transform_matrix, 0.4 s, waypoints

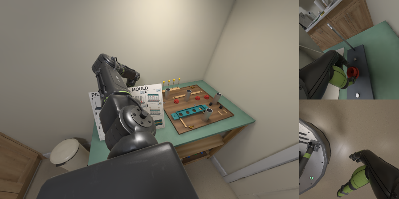R 122 -333 438, -71 23 -67, 61 -28 -74, 96, tips 15 -12 123, 21 106 124, 4 106 125, -13 107 122, -28 104 102. L 24 711 881, -1 1 -100, 95 33 -1, 16, tips 15 -25 124, 15 -66 125, 6 -45 64, -10 -43 57, -22 -41 52. Base. Head 73 42. Camera 44 82 1424, 22 71 -67, 96 -29 0
right matrix: 0.353 0.613 -0.707 0.122 0.934 -0.277 0.227 -0.333 -0.057 -0.740 -0.670 0.438; gripper: 0.096; thumb: 0.015 -0.012 0.123; index: 0.021 0.106 0.124; middle: 0.004 0.106 0.125; ring: -0.013 0.107 0.122; little: -0.028 0.104 0.102
left matrix: -0.325 0.946 -0.012 0.024 0.945 0.325 0.011 0.711 0.014 -0.008 -1.000 0.881; gripper: 0.016; thumb: 0.015 -0.025 0.124; index: 0.015 -0.066 0.125; middle: 0.006 -0.045 0.064; ring: -0.010 -0.043 0.057; little: -0.022 -0.041 0.052
base: 0.000 0.000 0.000
head: 1.273 0.730

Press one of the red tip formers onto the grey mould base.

right matrix: 0.353 0.613 -0.707 0.122 0.934 -0.276 0.227 -0.332 -0.056 -0.741 -0.670 0.438
left matrix: -0.325 0.946 -0.004 0.024 0.946 0.325 0.007 0.711 0.008 -0.001 -1.000 0.864; gripper: 0.001; thumb: 0.017 -0.047 0.118; index: 0.018 -0.045 0.118; middle: 0.006 -0.045 0.063; little: -0.021 -0.041 0.052
